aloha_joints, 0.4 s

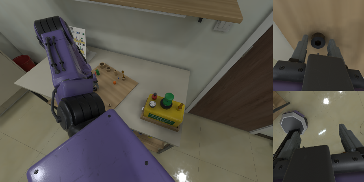R joints 153 6 -54 79 48 -96 -26, 416 -568 465, 0 0 -100, 0 -100 0, 94. L joints 148 63 -54 91 2 -26 10, 191 658 35, 0 -1 -100, 96 -28 0, 49. Torso joints 824. Base. Head 48 56. Camera 98 54 748, 37 42 -83, 74 -67 0
[2.589, 1.104, -0.936, 1.585, 0.035, -0.447, 0.171, 0.52, 2.664, 0.103, -0.937, 1.386, 0.831, -1.667, -0.459, 1.00, 0.824, 0.000, 0.000, 0.000, 0.839, 0.977]

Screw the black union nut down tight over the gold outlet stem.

[2.581, 1.111, -0.928, 1.579, 0.031, -0.442, 0.171, 0.52, 2.664, 0.102, -0.937, 1.386, 0.831, -1.667, -0.459, 1.00, 0.824, 0.000, 0.000, 0.000, 0.839, 0.977]
